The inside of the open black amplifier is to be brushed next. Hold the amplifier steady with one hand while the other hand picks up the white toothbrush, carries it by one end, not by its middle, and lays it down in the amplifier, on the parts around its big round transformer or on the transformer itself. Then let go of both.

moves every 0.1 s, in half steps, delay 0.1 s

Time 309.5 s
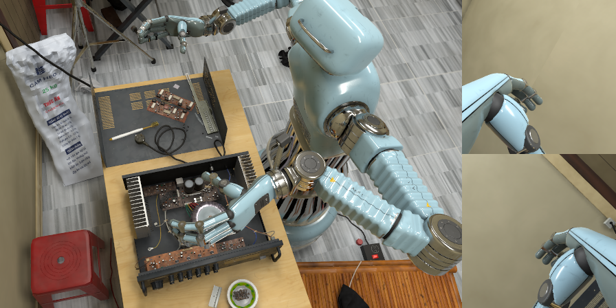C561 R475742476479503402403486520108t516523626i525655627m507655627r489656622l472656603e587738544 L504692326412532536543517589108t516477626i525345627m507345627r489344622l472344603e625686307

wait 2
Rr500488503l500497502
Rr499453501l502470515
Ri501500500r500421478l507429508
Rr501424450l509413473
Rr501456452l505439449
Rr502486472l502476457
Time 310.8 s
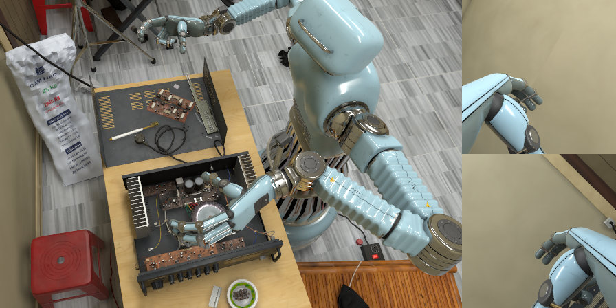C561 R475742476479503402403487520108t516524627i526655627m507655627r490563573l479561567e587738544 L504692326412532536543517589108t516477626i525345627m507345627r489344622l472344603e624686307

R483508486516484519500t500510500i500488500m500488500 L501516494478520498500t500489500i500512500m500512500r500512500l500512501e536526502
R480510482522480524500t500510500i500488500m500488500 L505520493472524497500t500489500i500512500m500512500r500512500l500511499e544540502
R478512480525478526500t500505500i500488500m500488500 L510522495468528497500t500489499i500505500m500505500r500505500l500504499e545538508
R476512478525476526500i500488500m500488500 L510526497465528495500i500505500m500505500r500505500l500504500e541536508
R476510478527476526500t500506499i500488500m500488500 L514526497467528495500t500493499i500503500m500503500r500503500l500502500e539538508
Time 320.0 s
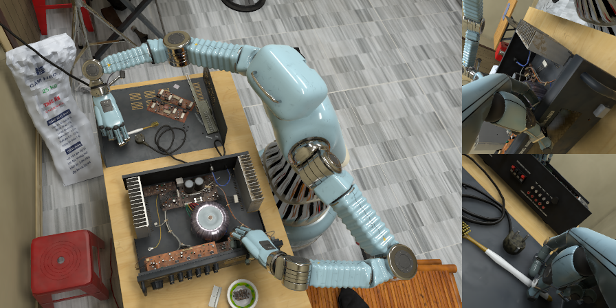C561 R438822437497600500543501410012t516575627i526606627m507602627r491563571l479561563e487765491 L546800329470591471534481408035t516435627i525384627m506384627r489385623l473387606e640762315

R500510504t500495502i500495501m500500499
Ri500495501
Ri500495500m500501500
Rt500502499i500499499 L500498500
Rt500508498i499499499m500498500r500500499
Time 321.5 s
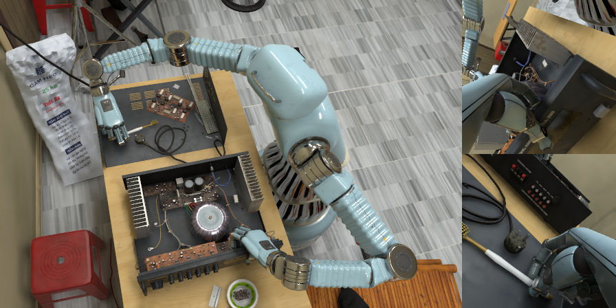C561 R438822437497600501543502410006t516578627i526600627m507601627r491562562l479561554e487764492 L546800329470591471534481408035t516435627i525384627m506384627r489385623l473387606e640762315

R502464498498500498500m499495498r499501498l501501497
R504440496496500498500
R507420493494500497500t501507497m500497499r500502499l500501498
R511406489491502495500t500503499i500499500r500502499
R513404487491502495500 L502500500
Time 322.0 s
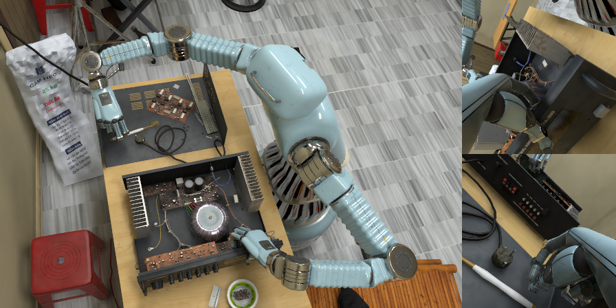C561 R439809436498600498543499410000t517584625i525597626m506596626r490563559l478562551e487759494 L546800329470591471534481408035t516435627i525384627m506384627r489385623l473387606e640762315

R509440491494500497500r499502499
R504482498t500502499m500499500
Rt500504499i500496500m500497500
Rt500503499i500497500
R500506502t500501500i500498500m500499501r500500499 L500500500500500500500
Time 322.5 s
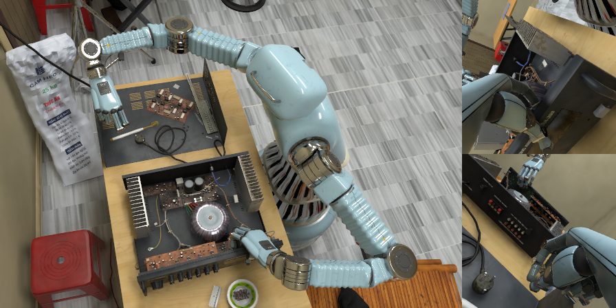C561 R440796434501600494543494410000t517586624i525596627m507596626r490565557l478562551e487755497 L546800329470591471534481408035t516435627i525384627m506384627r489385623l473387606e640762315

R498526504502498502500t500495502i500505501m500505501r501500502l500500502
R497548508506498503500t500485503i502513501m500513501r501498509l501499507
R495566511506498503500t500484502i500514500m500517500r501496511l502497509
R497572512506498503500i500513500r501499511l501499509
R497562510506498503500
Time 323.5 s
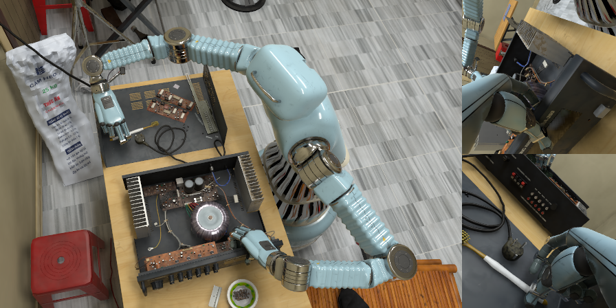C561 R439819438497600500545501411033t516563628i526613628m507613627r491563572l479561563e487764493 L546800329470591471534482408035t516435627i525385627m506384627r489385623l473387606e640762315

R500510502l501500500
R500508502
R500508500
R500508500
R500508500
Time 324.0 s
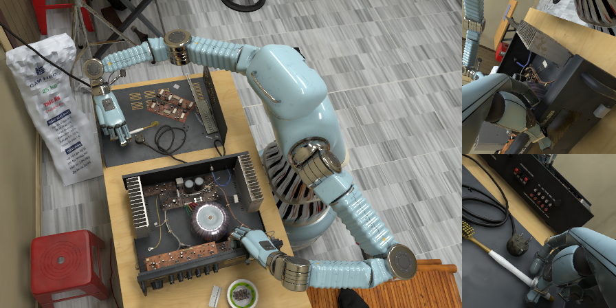C561 R439821438497600500545501411030t516566626i526613627m507613627r491563572l480561563e487764492 L546800329470591471534482408035t516435627i525385627m506384627r489385623l473387606e640762315

R500510500t500499500i499500500
hold
hold
hold
Rt500504502i500496501m500495500
R498508500502500502500t500505500
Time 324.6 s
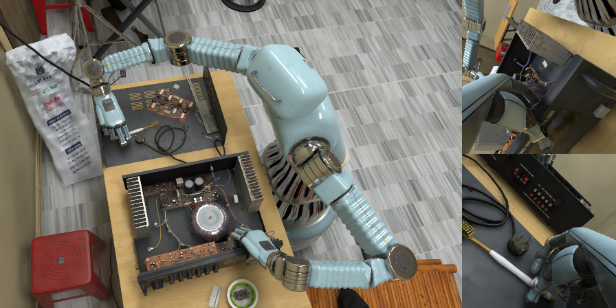C561 R439822438497600500545501411030t516566626i525613626m507613627r491563572l480561563e487765492 L546800329470591471534482408035t516435627i525385627m506384627r489385623l473387606e640762315

Rt500504501i500496501m500495500
Rt500505498i500495501m500495500
Rt500504499m500495500
Ri500495501m500495500
Ri500495501m500495500
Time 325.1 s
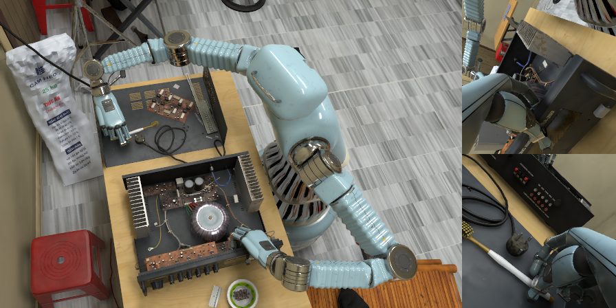C561 R439822437497600500545501411016t516573626i526608627m507604627r491563572l480561563e487765492 L546800329470591471534482408035t516435627i525384627m506384627r489385623l473387606e640762315

Ri500495501m500495500
Rt500498501i500495501m500495500
Rt500495501i500495500m500501500 Lt502494500r500503499
Rt500495502i500495500m500501500
Ri500494500
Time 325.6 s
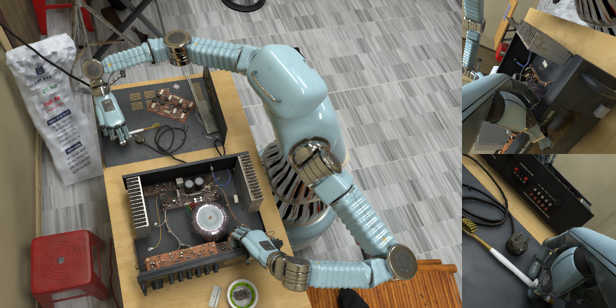C561 R439822437497600500545502411010t516574627i526602627m507600627r491563572l480561563e487765492 L546800329470591471534482408034t517434627i525384627m506384627r489385622l473387606e640762315

Rt500499501i499499500m500499500
Rt500504498i499500500m500498500r500500498l500500499
Rt500506497i499500499m500497499r500499496l501500497
Rt500506497i499498499m500497499l501500496
Rr500500496
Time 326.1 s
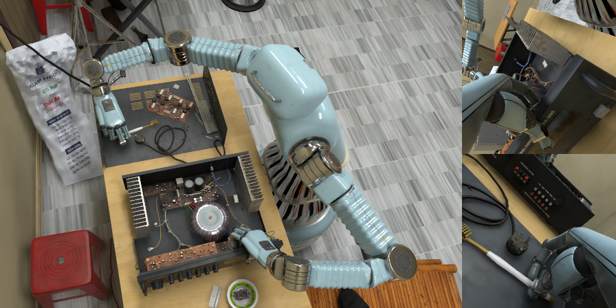C561 R439822438496600501545502411007t516576626i525600627m507600627r491563570l480561561e487765492 L546800329470591471534482408033t517434627i525385627m506384627r489385622l473387606e640762315

Ri500497500r500500496l501500497
Rm499497499r499500496l501500497
hold
Rr499500496l500500497
R502506502
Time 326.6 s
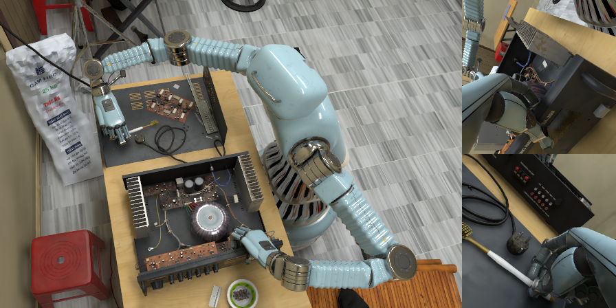C561 R439822438496600500545502411007t516576626i526599626m506600627r491562565l480561556e487765492 L546800329470591471534482408033t517434627i525385627m506384627r489385622l473387606e640762315

R502498502r500500496l500500497
R502488502l500500497 Lt500495499i500507500m500504499
R502468498498500498500
R504448496r499501498l500501498
R505426493496500496500
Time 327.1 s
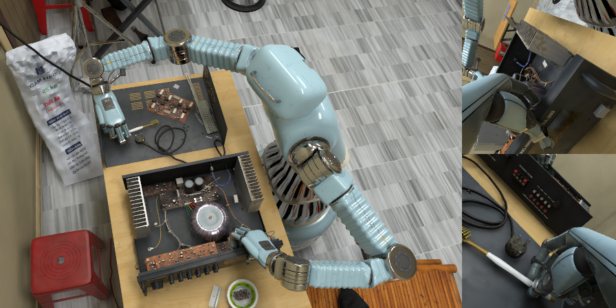C561 R439817437497600500545501411007t516576626i526600627m506600627r491561560l478561552e487762494 L546800329470591471534482408034t517434627i525385627m506384627r489385622l473387606e640762315

R509410491492502497500
R513400487489502495500r500502499
R518402480489502493500
R529412465489502493500 L502500500
R541428450489502493500r499502499
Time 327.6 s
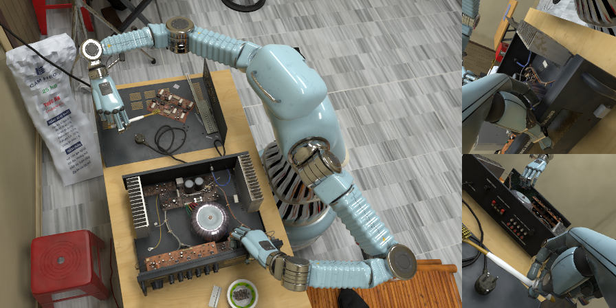C561 R442794434501600493544493410007t516576626i526599627m506600627r491563558l478562551e488754498 L546800329470591472534482408034t517434627i525385627m506384627r489385622l473387606e640762315

R554450436487500493500
R563474426487500493500
R565490421487502495500
R567498421487502495500
R567502421487502493500
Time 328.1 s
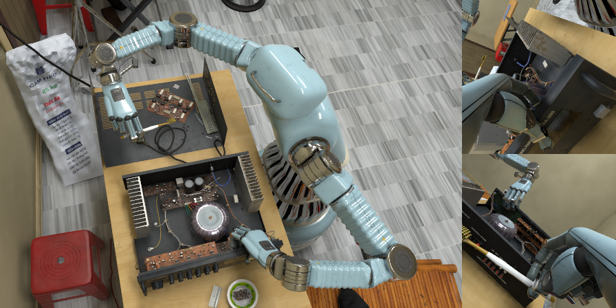C561 R458782415506598483542482411007t516576626i526599627m506600627r490565558l478562551e490754502 L546800329470591471534482408034t517434627i525385627m506384627r489385622l473387606e640762315

R566502419489502493500
R566502419489502495500
R566502419487502495500
R567502421487502495500
R568502419487502495500
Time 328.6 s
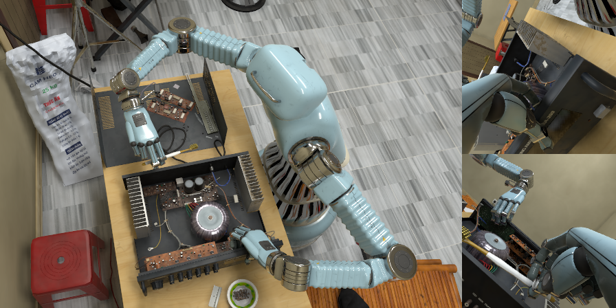C561 R478782391511596473539471413007t516576626i526599627m506600627r490565558l478562551e489760498 L546800329470591471534482408034t517434627i525385627m506384627r489385622l473387606e640762315

R566502419489502495500
R566504419489500495500
R566510419490502497500
R563520424494502497500
R556538432500502500500
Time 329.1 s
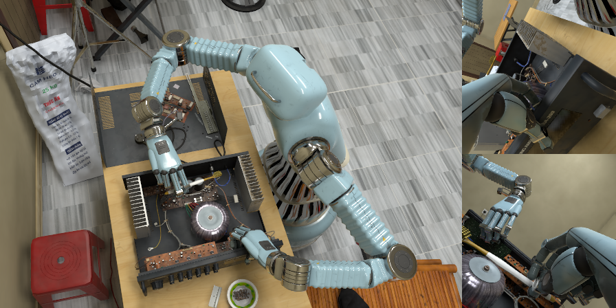C561 R497784368515593465536462415007t516576626i526599627m506600627r490565558l478562551e485764486 L546800329470591471534482408034t517434627i525385627m506384627r489385622l473387606e640762315

R545548445502502504500
R527542467504500504500
R513532485504500502500
R503516494502500502500
hold
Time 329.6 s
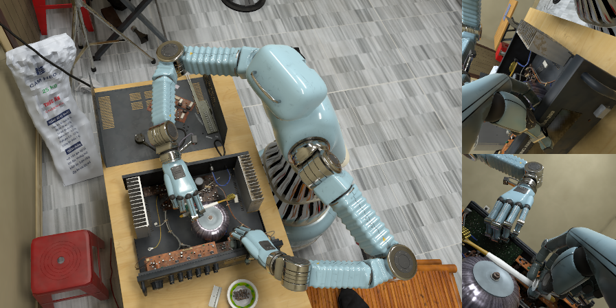C561 R506793358514594468536465414007t516576626i526599627m506600627r490565558l478562551e483764478 L546800329470591471534482408034t517434627i525385627m506384627r489385622l473387606e640762315

hold
R502510500
R502520500
R502522500
R502520498
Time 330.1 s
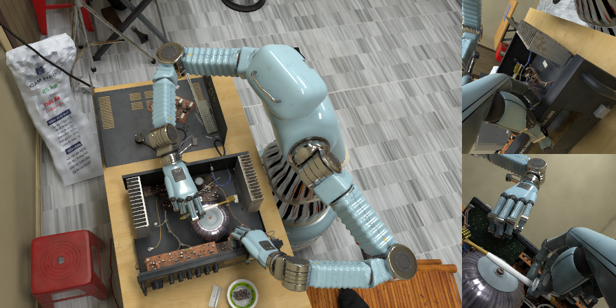C561 R506797358513594469537466413007t516576626i526599627m506600627r490565558l478562551e483766478 L546800329470591471534482408034t517434627i525385627m506384627r489385622l473387606e640762315

R500518500
R500514500
R500510500
R500506500
hold
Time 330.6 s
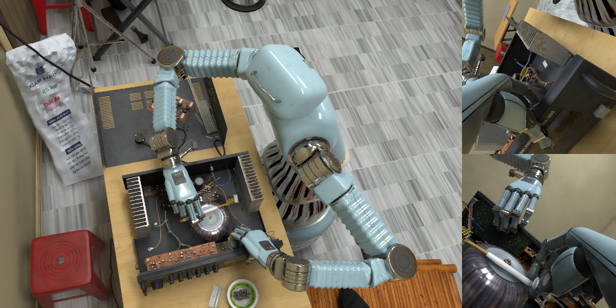C561 R506801358513594469537466413007t516576626i526599627m506600627r490565558l478562551e484769477 L546800329470591471534482408034t517434627i525385627m506384627r489385622l473387606e640762315

R502502502
hold
hold
Rt501503499
Rt500501500i500499500m500499500
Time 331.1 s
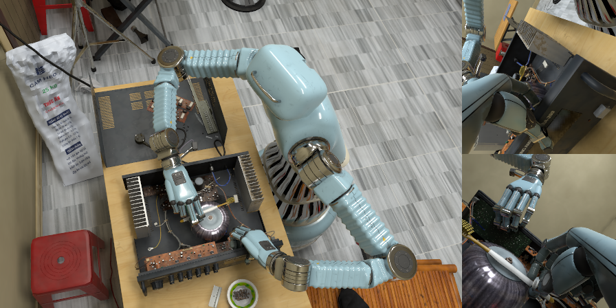C561 R506801358513594469537466413007t516576626i526600627m506600627r490565558l478562551e484769478 L546800329470591471534482408034t517434627i525385627m506384627r489385622l473387606e640762315

Rt500499500i500501500m500501500
Rt500497500i500504500m500503500
Rt500496502i500506500m500506500
R500498500t500492500i500509500m500508500r500499506l501498504
Rt500497501i500506500r500499505l502497505
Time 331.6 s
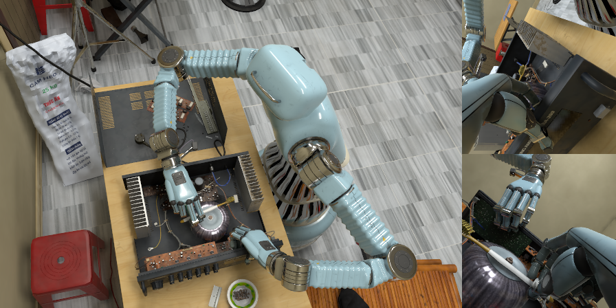C561 R506802358513594469537466413013t516574627i526603627m506603627r490565558l478562551e484769478 L546800329470591471534482408034t517434627i525385627m506384627r489385622l473387606e640762315

Rr500499509l501500505
Rt500497501r501500505l500500503
Rt500499500r501501505l500500502
Rt501500500r501500503l500500502
Rt501502500r500500503l501500502
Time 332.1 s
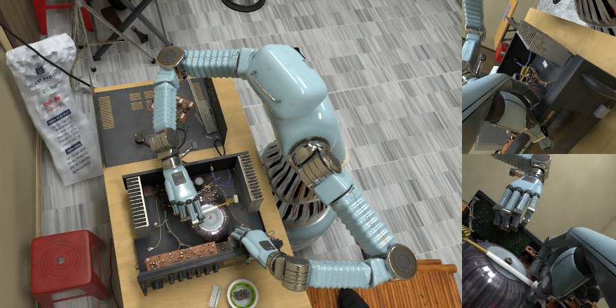C561 R506801358513594469537466413025t516568628i526609627m506609627r491564567l479560558e484769478 L546800329470591471534482408034t517434627i525385627m506384627r489385622l473387606e640762315

Rt501503499l501500502
Rt500503499r499500502l501500502
Rt499500500r499500502l501500502
Rl501500502
Rt500498500l501500502
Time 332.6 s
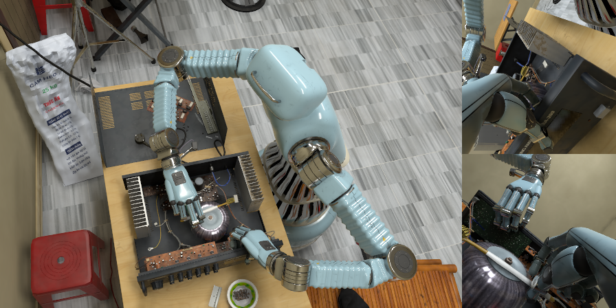C561 R506801358513594469537466413022t516571627i526609627m506609627r491563571l479560561e484769478 L546800329470591471534482408034t517434627i525385627m506384627r489385622l473387606e640762315

Rt500499500
hold
hold
R500490500t500494499i500506500m501506500 Lt500497500i500503500m500502500r500501500
R500476500 Lt500499500i500501500m500501500r500501500
R502456502 Lt500502500i500498500m500498500r500498500l500498500
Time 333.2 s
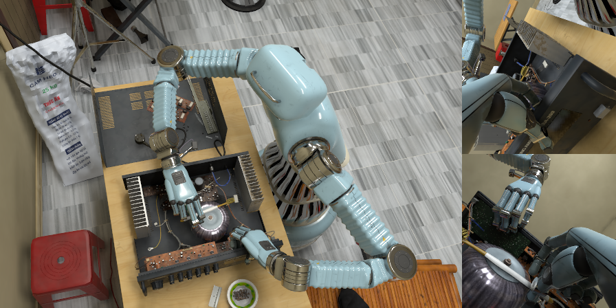C561 R506800358513594469537466413030t516566627i526612627m507612627r490564572l480560562e484768478 L546800329470591471534482408034t517435627i525385628m506384627r489385622l473387606e640762315

R502438504m500501500 L502498500t500504500i500496500m500496500r500495500l500495500
R507424513 L502490500t500513500i500489500m500489500r500491501l500489499
R512418523 L500478500t500519500i500483500m500484500r500485500l500486500
R517430528 L500456502t500513500i500490500m500490500r500490500
R517452527 L502438504t500505500i500498500m500498500r500495499l500494500
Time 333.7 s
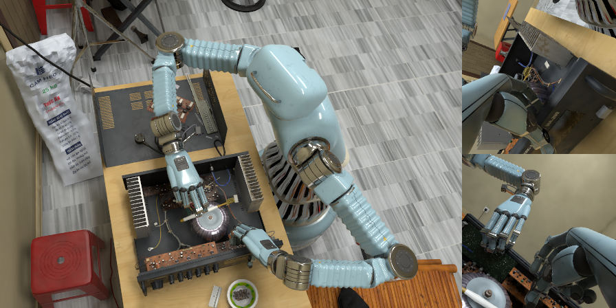C561 R508780362513594469537466413034t516564627i526615627m507615627r490564572l480560562e482753482 L547794329470591471534481408066t516451628i525368628m507369627r489371623l473373606e640761315

R510474515 L511426511t500499500l500496500
L518420518r500501500
L522430522
R500500502 L522450522
L514474515
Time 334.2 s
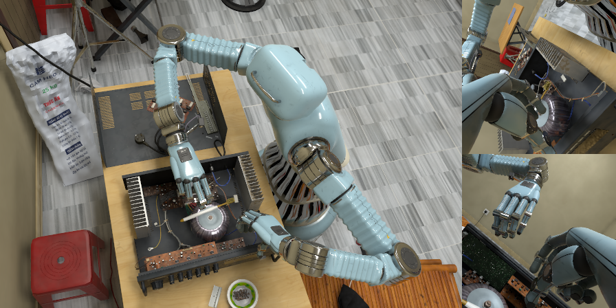C561 R509776364513594469537466413034t516564627i526615627m507615627r490564572l480560562e482751484 L551776334470591470534481408063t517451628i525371628m507371628r489371622l472369606e640757314

hold
hold
hold
hold
hold
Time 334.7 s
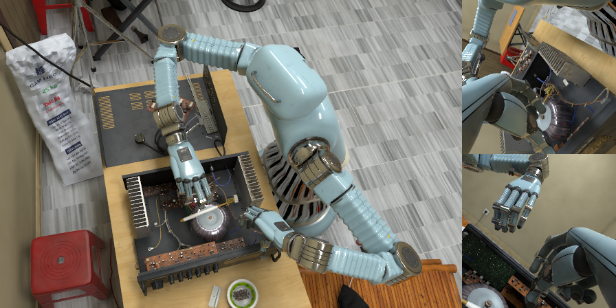C561 R509776364513594469537466413034t516564627i526615627m507615627r490564572l480560562e482751484 L552775334470591471534481408063t517451628i525371628m507371628r489371622l472369606e640756314

hold
hold
hold
hold
hold
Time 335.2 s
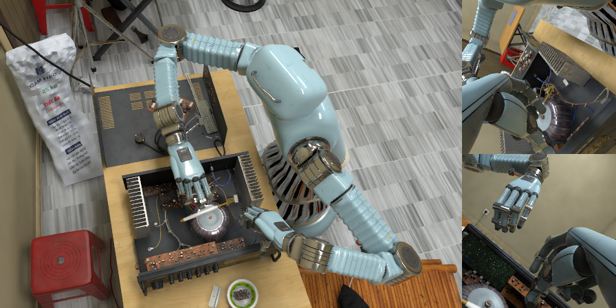C561 R509776364513594469537466413034t516564627i526615627m507615627r490564572l480560562e482751484 L552775334470591471534481408063t517451628i525371628m507371628r489371622l472369606e640756314

done
